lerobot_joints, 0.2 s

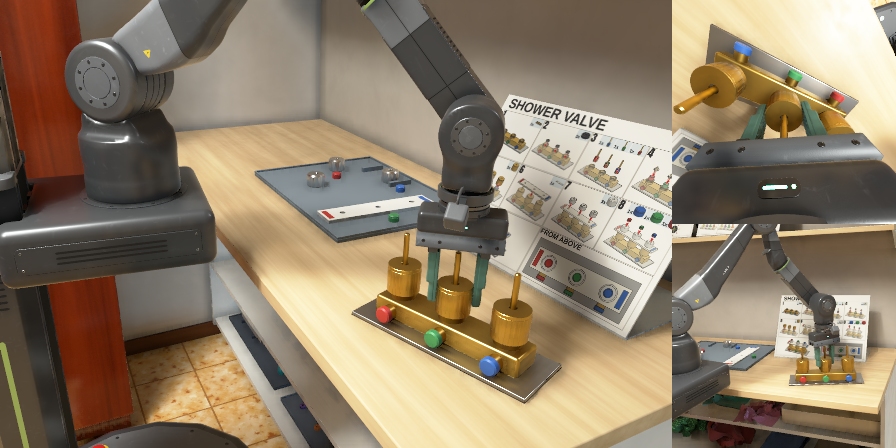R joints 36 56 84 0 40 -92, 450 -358 873, 0 0 -100, -83 55 0, 48. Torso joints 539. Base. Camera 53 -951 1258, 33 86 -38, 94 -34 2
{"j1.pos": 35.6, "j2.pos": 55.7, "j3.pos": 83.7, "j4.pos": 0.1, "j5.pos": 40.5, "j6.pos": -92.1, "grip.pos": 43, "t1.pos": 539.3, "forward.pos": 0.0, "left.pos": 0.0, "turn_left.pos": 0.0}

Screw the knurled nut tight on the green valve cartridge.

{"j1.pos": 35.6, "j2.pos": 55.6, "j3.pos": 83.8, "j4.pos": 0.1, "j5.pos": 40.5, "j6.pos": -64.9, "grip.pos": 36, "t1.pos": 539.3, "forward.pos": -0.1, "left.pos": 0.1, "turn_left.pos": 0.0}
